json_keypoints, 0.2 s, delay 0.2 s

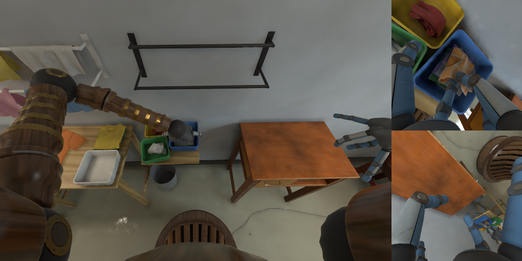R 445 -664 267, 14 34 -93, -1 94 34, 60, tips 0 -40 179, 146 0 158, 0 40 179, -146 0 157. L 621 78 86, 48 1 -88, 88 1 48, 0, tips 0 11 182, 115 0 177, 0 -7 183, -115 0 177. Base. Head 0 54. Camera 108 -4 859, 58 0 -82, 0 -100 0
{"right": {"points": [428.1, -705.5, 378.1, 445.1, -702.0, 252.8, 444.1, -626.8, 280.4], "thumb": [0.0, -40.1, 178.8], "index": [145.9, 0.0, 157.6], "middle": [0.0, 39.6, 179.1], "ring": [-146.0, 0.0, 157.2]}, "left": {"points": [563.9, 77.2, 191.5, 630.2, 78.6, 90.9, 612.6, 78.3, 81.3], "thumb": [0.0, 11.4, 182.4], "index": [115.2, 0.0, 176.7], "middle": [0.1, -7.2, 182.6], "ring": [-115.2, 0.0, 177.0]}, "base": [0.0, 0.0, 0.000], "head": [-0.002, 0.951]}

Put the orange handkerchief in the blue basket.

{"right": {"points": [428.2, -705.7, 377.9, 445.2, -702.3, 252.5, 444.1, -626.9, 280.2], "thumb": [0.0, -40.2, 178.8], "index": [145.8, 0.0, 158.2], "middle": [0.0, 39.7, 179.1], "ring": [-146.1, 0.0, 157.1]}, "left": {"points": [558.9, 77.3, 189.6, 625.1, 78.7, 89.0, 607.5, 78.5, 79.4], "thumb": [0.0, -1.6, 174.4], "index": [119.2, 0.0, 175.7], "middle": [0.1, 9.8, 173.6], "ring": [-119.2, 0.0, 175.0]}}
